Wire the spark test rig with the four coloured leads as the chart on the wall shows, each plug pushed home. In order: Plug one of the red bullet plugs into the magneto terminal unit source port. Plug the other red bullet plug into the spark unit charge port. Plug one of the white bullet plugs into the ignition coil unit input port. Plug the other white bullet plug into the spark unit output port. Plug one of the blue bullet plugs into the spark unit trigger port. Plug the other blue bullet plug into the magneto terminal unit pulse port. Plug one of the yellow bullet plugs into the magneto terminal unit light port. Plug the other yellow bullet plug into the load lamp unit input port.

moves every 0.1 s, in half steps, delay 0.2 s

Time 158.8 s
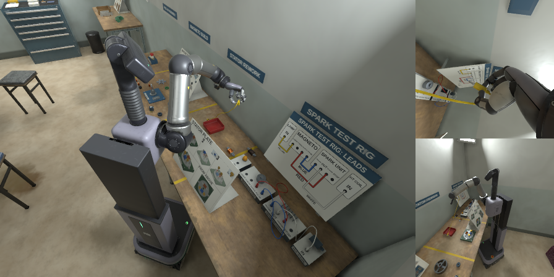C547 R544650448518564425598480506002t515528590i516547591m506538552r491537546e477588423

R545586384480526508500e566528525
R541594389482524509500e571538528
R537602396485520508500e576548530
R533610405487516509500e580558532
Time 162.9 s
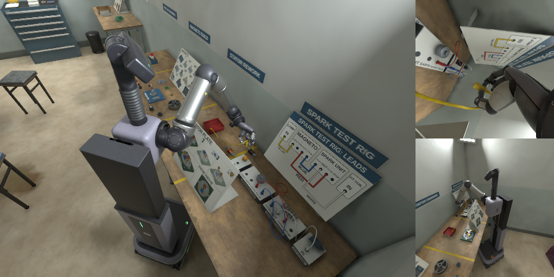C547 R553681413487549414598491481002t515528590i516547591m506538552r491537546e500600431

R459394558496500489500e439470484
R460396554495500491500e443476484
R466398548495500491500e451480483
R472402540495500491500e457482484
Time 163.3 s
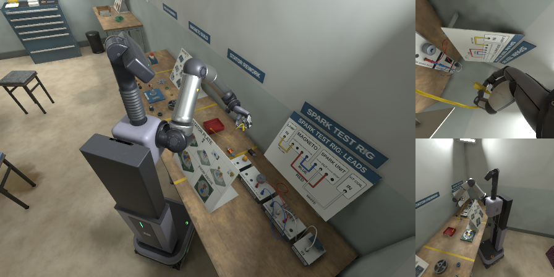C547 R546663424491548413597485481002t516528590i516547591m506538552r491537546e488593428

R478408532e464484483
R482414524496500494500t501513493i503487492e470486483
R486416520498500495500t500509496i501491495
R488422516498500495500t500506498i501494497
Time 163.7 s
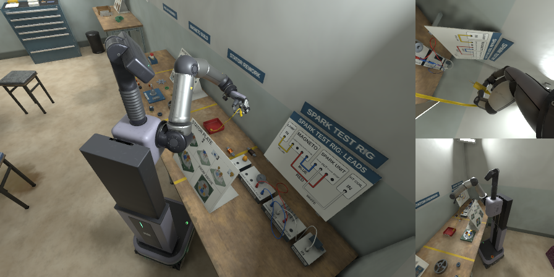C547 R542647431493546412596480482002t516528590i516547591m506538552r491537546e480590425

R491446509
R494472504
hold
hold
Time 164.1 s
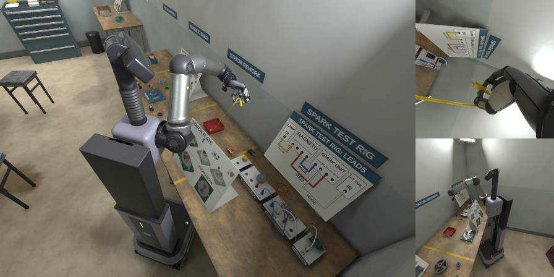C547 R541635433494546411596478482003t516527590i515547592m506538552r491537546e476588423

hold
hold
hold
hold
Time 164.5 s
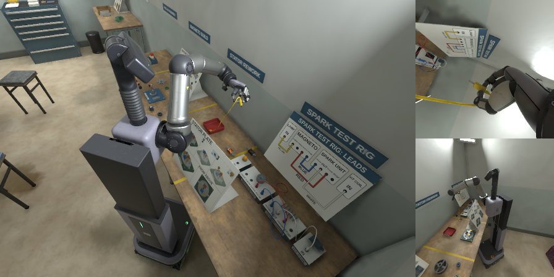C547 R541635433494546411596478482003t516527590i515547592m506538552r491537546e476588423

hold
hold
hold
hold
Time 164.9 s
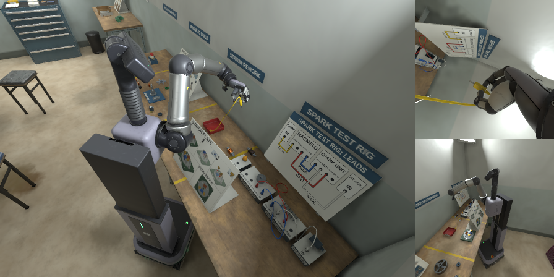C547 R541635433494546411596478482003t516527590i515547592m506538552r491537546e476588423

hold
hold
hold
hold
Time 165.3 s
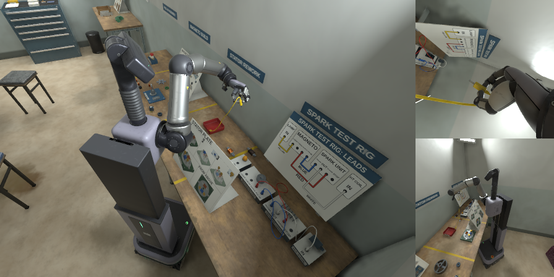C547 R541635433494546411596478482003t516527590i515547592m506538552r491537546e476588423

R505516476496504500500
R515536452491510500500
R522558422488516503500e534504503
R528570405488518507500e547506500
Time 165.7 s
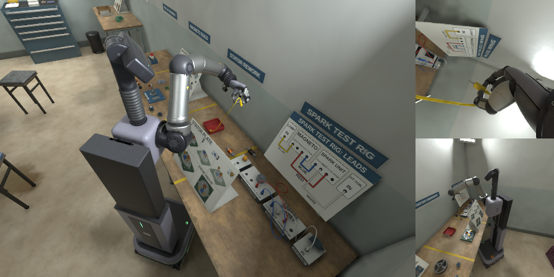C547 R541636431493545411596477481003t516527590i515547592m506538552r491537546e476588423

R530580392488518510500e555508500
R528586387488518510500e561514503
R525590385490518511500t500509496i502492495e566518505
R523592389490516511500t500510495i502490494e574526507
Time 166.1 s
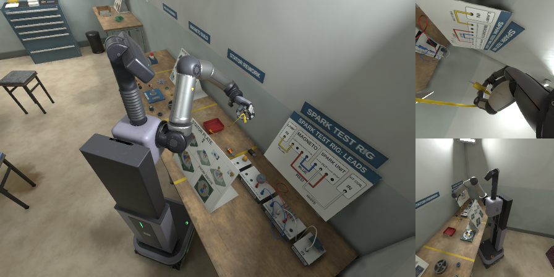C547 R546648415482537409594480473003t516527590i515547592m506538552r491537546e483589423

R524598396493512510500t500512494i502489493e580534510
R524608409497508510500t501513493i501487492e582544513
R526620442504500511500t502514493i501486491e583556520
R527630476509492509500t502515492e578568527
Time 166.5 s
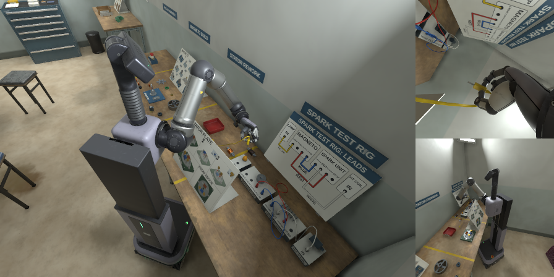C547 R550665396471531409592484465002t514528590i517547591m506538552r491537546e495593424

R530634508514486507500e570574530
R529634527518484504500e560578531
R526632539522484506500e552580530
R524630543522484504500e544580528
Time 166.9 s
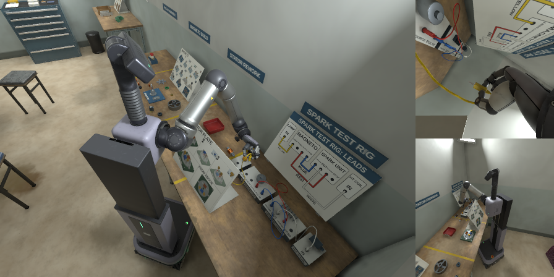C547 R555687392473534410594491468002t514528590i516547591m506538552r491537546e509604428

R519620538521484503500e538576523
R515608529519486502500
R508592520516490503500
R502574510513494504500
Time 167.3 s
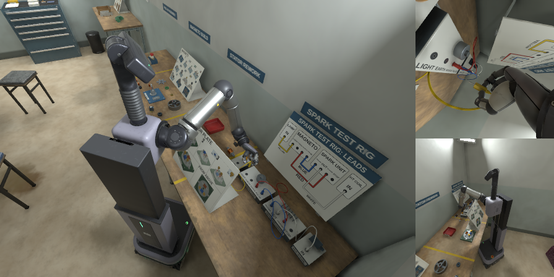C547 R560710399480544412597497476002t514528590i516547591m506538552r491537546e518618433

R500546504
R497522501
Rt503511495i502490494
Rt502506498i501494497
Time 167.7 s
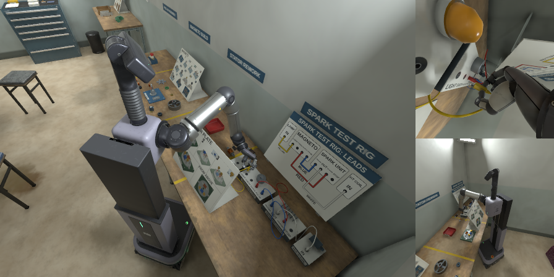C547 R561722401482549415598500480002t514528590i516547591m506538552r491537546e521628436

hold
hold
Rt501507497
hold
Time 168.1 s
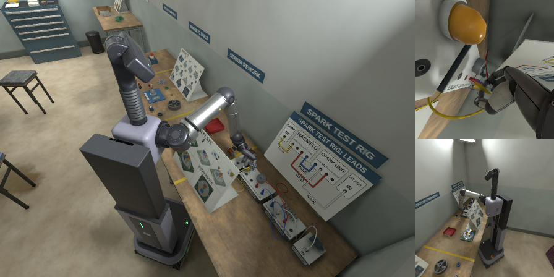C547 R561723401482549415598500480003t515527590i516547592m506538552r491537546e521628436

hold
R498506499496498498500
R499514502493498497500
R499518502491500496500
R497518501
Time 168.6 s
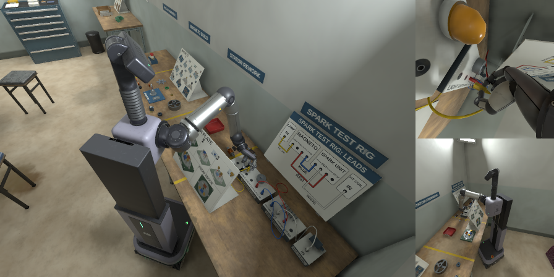C547 R561723400483549415598500480003t515527590i516547592m506538552r491537546e521629436

R497510501496500498500
hold
hold
hold
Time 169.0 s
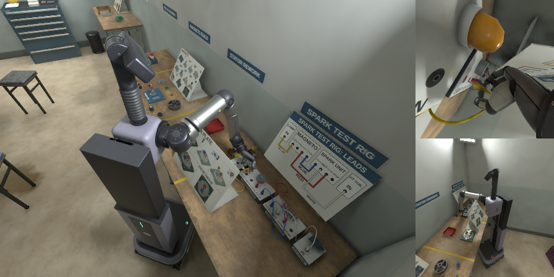C547 R561726401483546413598497480003t515527590i516547592m506538552r491537546e521634438

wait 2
R496500498
R496504498
R498508499
R497510501
R497508501
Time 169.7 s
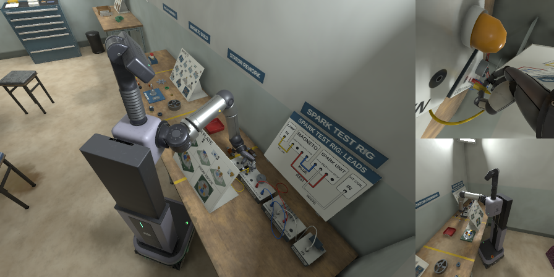C547 R561726401484546412598497480003t515527590i516547592m506538552r491537546e521634438

R498508499e507508495
R498506499
R498508499
R498508499
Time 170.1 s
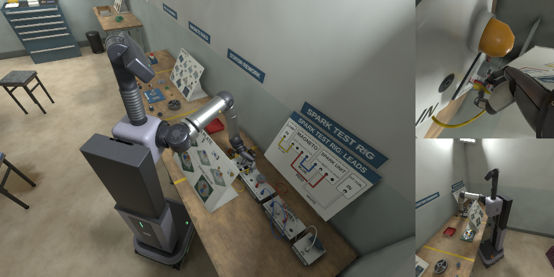C547 R561728401484546412598497480003t515527590i516547592m506538552r491537546e521636439

R498508499i501492496
R498508499t502509496i501491495
R498508499t502511495i502489493
Rt503512494i503488493
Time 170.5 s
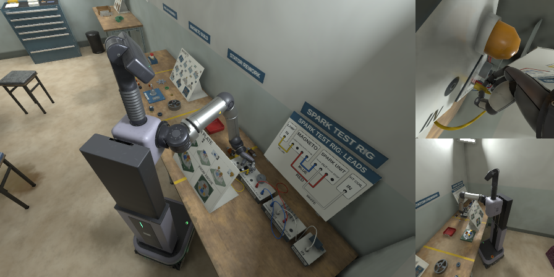C547 R561729401484546412598497481003t515527590i516547592m506538552r491537546e522637438

Rt503514494i503487492
Rt503515493i503486491
R498504499
hold
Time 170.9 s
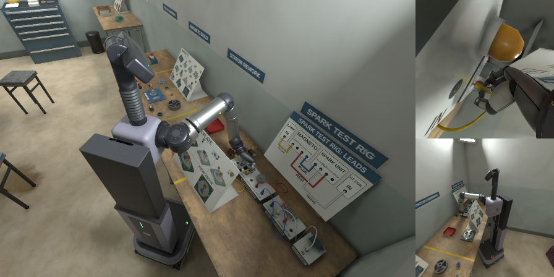C547 R561730401484546412598497481002t514528590i515547591m506538552r491537546e522638438

hold
R498500499t502508497i502492496
Rt501500500i500499500
Rt500498500i499501500
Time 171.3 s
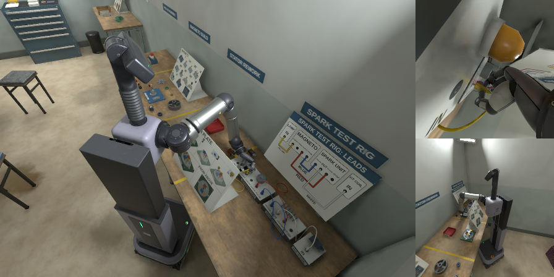C547 R561730401484546412598497481002t514528590i516547591m506538552r491537546e522638438

R496498498t500497500i499502500
R496496500t500497501i499503500
R496492500t500497500
R496486500t500499500i499504500m500500501r500500501
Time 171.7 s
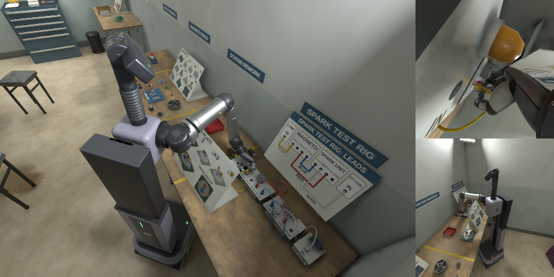C547 R561730401484546413598497481005t514526590i515549592m506538552r491537546e522638438

R496480498t501501500m500499505r500499504
R498480499m500500506
R498484499m500500505r500499504
Rm500500505r500499504
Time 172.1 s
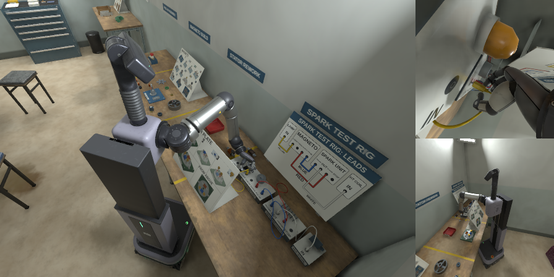C547 R560728401484546412598497480009t514523590i515553592m506537554r491536548e521636438

R497494501r500499504
Rm500500503r501499504
hold
hold
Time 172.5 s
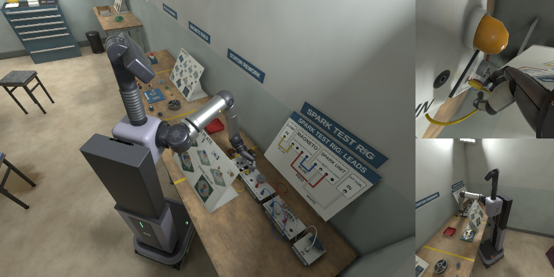C547 R560727401484546412598497480008t515524590i515554592m506537561r491535553e521634438

Rt500504500i501496500
Rt500505500i501495500
Ri501495500
Ri500496500
Ri500498500
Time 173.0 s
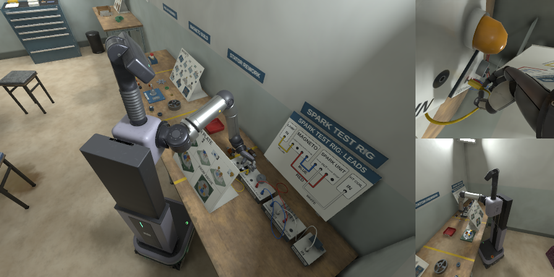C547 R560726401484546412598497480003t515528590i515550592m506537562r492534556e521634438

Rt500502500
Rt500500499i500498499
Rt500505497i501493496m500500498r500500498
Rt501509495i502489494m500500497
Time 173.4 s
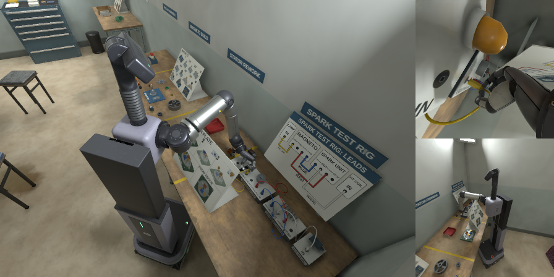C547 R560726401484546412598497480000t515530591i515548592m506537562r492534556e521634438

R498502499t501508496i502491495r500500497
R498506499t500506497i501493496m500500497
R498510499t501505498i501494497r500500498
R498512499t501505498m500500497r500500498
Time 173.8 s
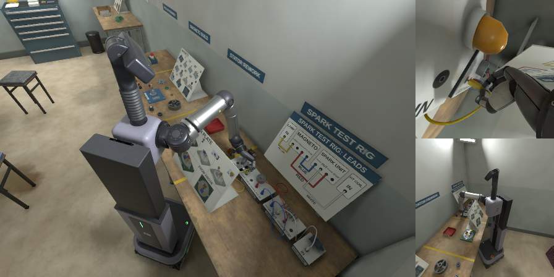C547 R561727401484545412598497480000t515531589i516545591m506537559r492534553e521634438

R498516499t501504499i501495498r500500498
R497520501m500500497r500500498
R497520501t501503499i500496498r500500498
R497518501t501502499i500497499m500500498
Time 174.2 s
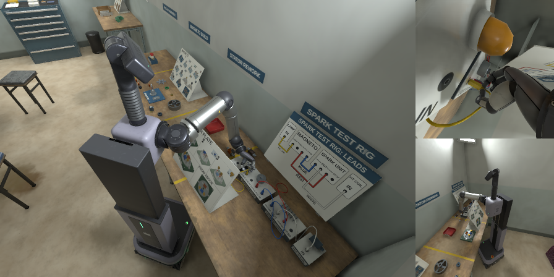C547 R561728401484546412598497480000t514531589i516545591m506537556r492534551e521636438

R499518502r499501499
R499518502t501503499
Rt501504499i501495499r500501499
Rt501505498i501494498m500501500r500501499
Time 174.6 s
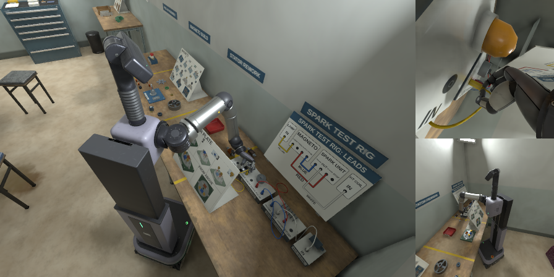C547 R560728401484545412598496480000t514531589i516545590m506537554r492535549e521637439

Rm500501499
Rr500501499
R499510502t501501500i500498500m500499502r500500501
R499504502t501495501i499506501m500500505r500498505
R499500502t500491501i498511501m499499508r500499506
R500496500t500490502i498512502r500499505
R500488500t500494501i499508501r500499504
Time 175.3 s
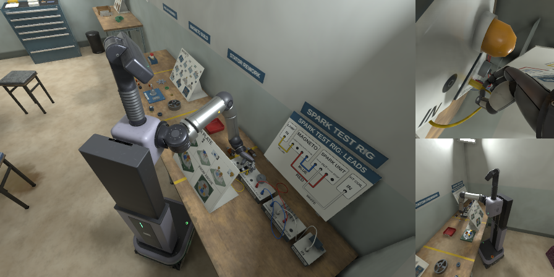C547 R560729401484546413598497480001t514529590i515548591m506537556r491535551e521636439

R496486503i500503500m500500502
R497486507
R498484513i500499500
R503476521
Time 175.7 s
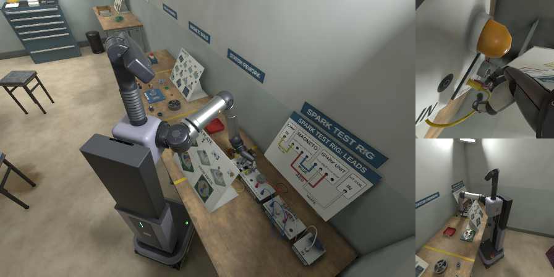C547 R561727401484546413598497481013t514521591i514558592m505537562r492534555e521635439

R504470529501502498500
R500464527504514491500
R497462521510528485500e508476484
R489458517513546477500e510474480
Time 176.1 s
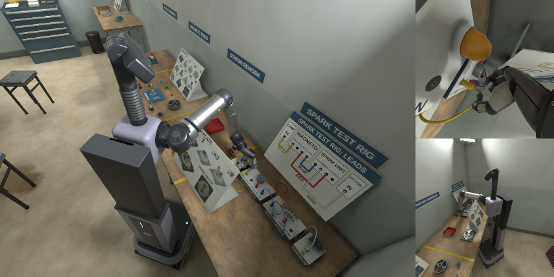C547 R561723405483546413598497480013t514521591i514557592m505537562r492533556e520633439

R480456519518556473500e511472477
R466454524517564470500e509472478
R453456528518568471500
R445460531517572475500
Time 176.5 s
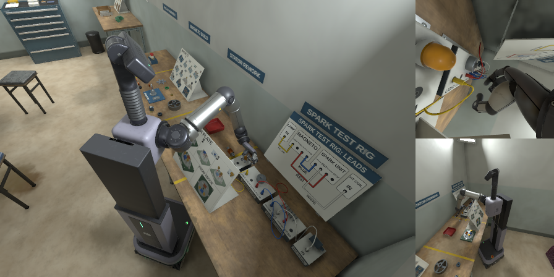C547 R559717409469556423588487454013t514521591i514557592m505537562r492533556e521628436

R442466532516574477500
R441472534515574478500
R443480535514576480500e511482472
R442486536513576482500e514486471
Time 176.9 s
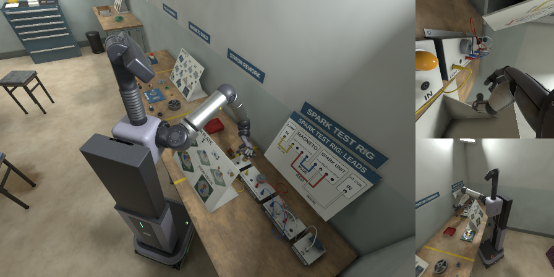C547 R550711415451569447558481421013t514521591i514557592m505537562r492533556e521622432

R444492537512576484500e515486469
R448498539511576486500e513488473
R449506542510576485500e515492474
R452514544509576486500
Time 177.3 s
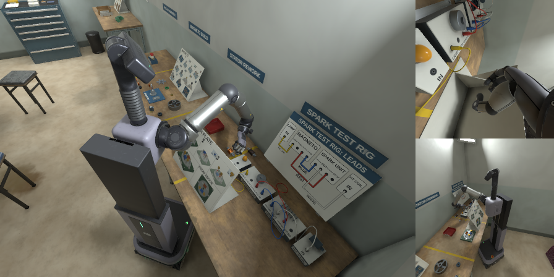C547 R540709423442579478515484402013t514521591i514557592m505537562r492533556e523619428

R455524543507578486500
R458536542506578487500
R460548541506578487500
R466558539504578487500
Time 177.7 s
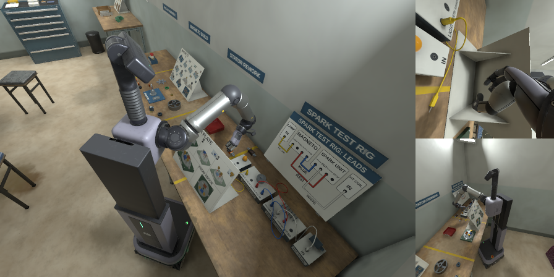C547 R532712432446584508469489406013t514521591i514557592m505537562r492533556e525618424

R469564536503578486500e525520476
R474568532500576487500e525524476
R477568524499574488500e519524489
R484564515498568490500e516528494
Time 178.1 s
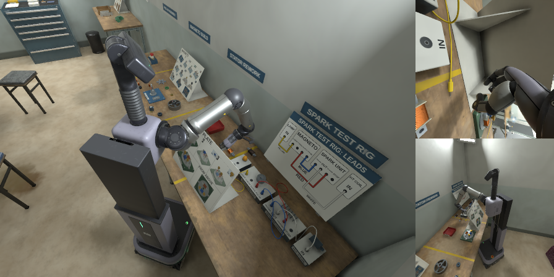C547 R527723439463587531429495430013t514521591i514557592m505537562r492533556e528621421

R488558506496562489500
R493550497495552493500
R495540491496542494500
R499526493497526496500e509512491
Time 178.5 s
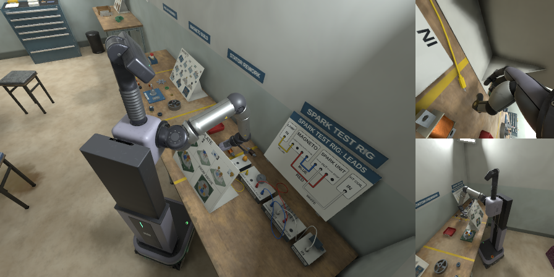C547 R525734442483590540407499464013t514521591i514557592m505537562r492533556e531625419

Re503506499
hold
R497498501
hold
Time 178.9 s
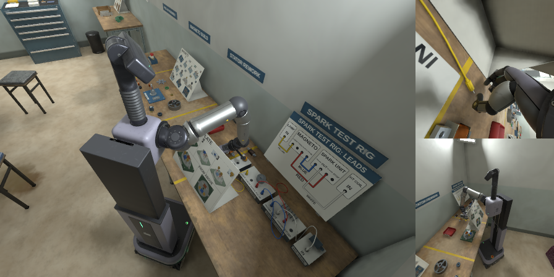C547 R526739441491591541402500478013t514521591i514557592m505537562r492533556e533628417

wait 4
R497518492502498501500
R497538483
R499550479
R501544485500498500500
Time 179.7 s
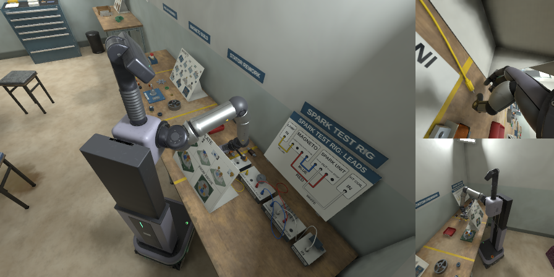C547 R525739441491591541403500478013t514521591i514557592m505537562r492533556e533628417

R500528491
hold
R498502499
hold
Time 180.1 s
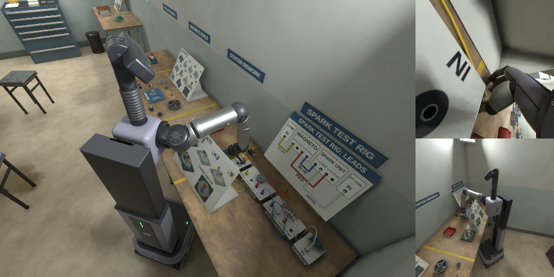C547 R526747438489590541403499476013t514521591i514557592m505537562r492533556e535635417

Rt500501500
Rt500504500i500496500
Rt500505500i500495500
Ri501495500
Ri501495500
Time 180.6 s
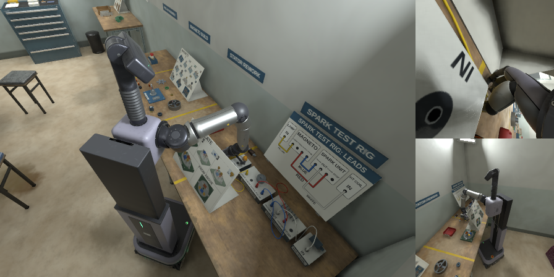C547 R526747438489590541403500476012t514522591i514557592m505537562r492533556e536635417

Rt500502500i500495500
Ri500495500
Rt500502500i500495500
Rt501501499i501498499
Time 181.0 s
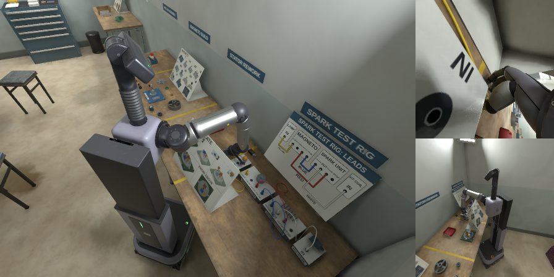C547 R525747438489590541403500476005t514526591i515551591m505537562r492533556e536635417

Rt501507496i501493496m500500498r500500498
Rt502513492i503488492m500500497
Rt501512493i502489493r500500497
Rt501509496i502491495m500500497
